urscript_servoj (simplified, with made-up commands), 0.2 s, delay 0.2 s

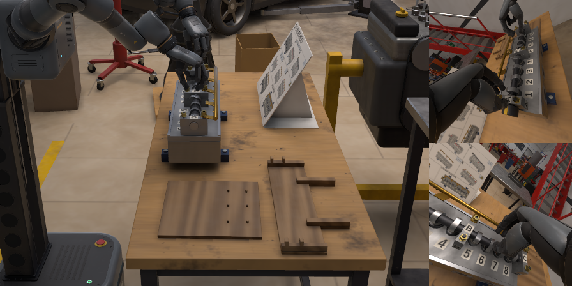R joints 120 72 -127 135 49 -55 107, 540 -132 216, 6 0 -100, 99 -9 6, 20, tips 17 29 123, 25 65 125, 6 65 125, -13 40 67. L joints 100 87 -103 125 102 -30 -1, 539 149 216, 4 -5 -100, -58 81 -6, 20, tips 17 -29 124, 25 -65 125, 6 -65 125, -13 -40 66. Torso joints 671. Base. Camera 618 -1826 865, 0 89 -45, 100 1 0
right: servoj([2.0947, 1.2579, -2.2222, 2.3556, 0.8521, -0.9546, 1.8743])
right: rq_move(201)
right: set_thumb([0.017, 0.029, 0.123])
right: set_index([0.025, 0.065, 0.125])
right: set_middle([0.006, 0.065, 0.125])
right: set_ring([-0.013, 0.040, 0.067])
left: servoj([1.7463, 1.5132, -1.7975, 2.1900, 1.7777, -0.5297, -0.0243])
left: rq_move(203)
left: set_thumb([0.017, -0.029, 0.124])
left: set_index([0.025, -0.065, 0.125])
left: set_middle([0.006, -0.065, 0.125])
left: set_ring([-0.013, -0.040, 0.066])
set_torso([0.671])
set_base([0.000, 0.000, 0.0000])

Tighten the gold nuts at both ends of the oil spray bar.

right: servoj([1.9603, 1.5193, -2.1630, 2.3039, 0.8820, -0.6720, 1.3113])
right: set_thumb([0.017, 0.028, 0.123])
right: set_middle([0.006, 0.066, 0.125])
left: servoj([1.7491, 1.5029, -1.8781, 2.2613, 1.1700, -0.5492, 0.7744])
left: rq_move(202)
left: set_index([0.025, -0.064, 0.125])
left: set_ring([-0.013, -0.040, 0.067])
